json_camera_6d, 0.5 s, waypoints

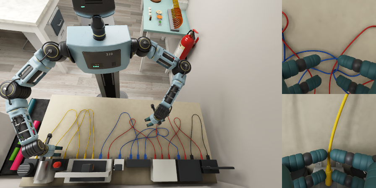R -553 369 816, -13 47 87, 99 6 12, 2, tips 19 -10 108, 19 9 108, -19 11 108, -19 -12 108. L 89 198 912, -13 46 88, 93 -25 26, 22, tips 19 19 109, 19 -19 109, -19 -19 109, -19 19 109. Base. Camera 984, 13 -45 -88
{"right": {"position": [-0.553, 0.369, 0.816], "rotation": [0.002, -0.879, 0.477, 0.991, 0.065, 0.116], "gripper": 0.002, "thumb": [0.019, -0.010, 0.108], "index": [0.019, 0.009, 0.108], "middle": [-0.019, 0.011, 0.108], "ring": [-0.019, -0.012, 0.108]}, "left": {"position": [0.089, 0.198, 0.912], "rotation": [-0.340, -0.854, 0.393, 0.932, -0.251, 0.262], "gripper": 0.022, "thumb": [0.019, 0.019, 0.109], "index": [0.019, -0.019, 0.109], "middle": [-0.019, -0.019, 0.109], "ring": [-0.019, 0.019, 0.109]}, "base": [0.000, 0.000, 0.000]}

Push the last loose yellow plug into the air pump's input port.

{"right": {"position": [-0.553, 0.367, 0.818], "rotation": [0.001, -0.882, 0.472, 0.991, 0.063, 0.116], "gripper": 0.013, "thumb": [0.019, -0.015, 0.109], "index": [0.019, 0.014, 0.109], "middle": [-0.019, 0.015, 0.109], "ring": [-0.019, -0.015, 0.109]}, "left": {"position": [0.089, 0.198, 0.912], "rotation": [-0.341, -0.854, 0.393, 0.932, -0.251, 0.262], "gripper": 0.022, "thumb": [0.019, 0.019, 0.109], "index": [0.019, -0.019, 0.109], "middle": [-0.019, -0.019, 0.109], "ring": [-0.019, 0.018, 0.109]}, "base": [0.000, 0.000, 0.000]}
